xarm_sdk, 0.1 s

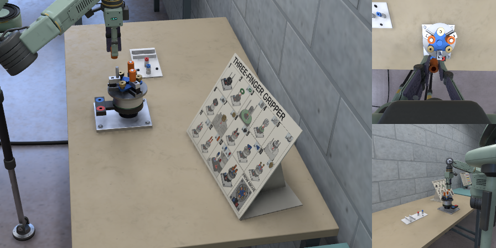R 597 -52 246, 0 1 -100, 26 -96 -1, 20. Base. Camera 923 -1683 1139, -5 81 -58, 100 8 3
arm.set_servo_cartesian([597.4, -52.1, 245.7, -179.6, 0.1, 15.3])
arm.set_gripper_position(141)
base.move(0.0, 0.0, 0.0)

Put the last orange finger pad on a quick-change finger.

arm.set_servo_cartesian([606.9, -67.8, 239.3, -180.1, 0.1, 15.2])
arm.set_gripper_position(135)
base.move(-0.1, 0.0, 0.0)
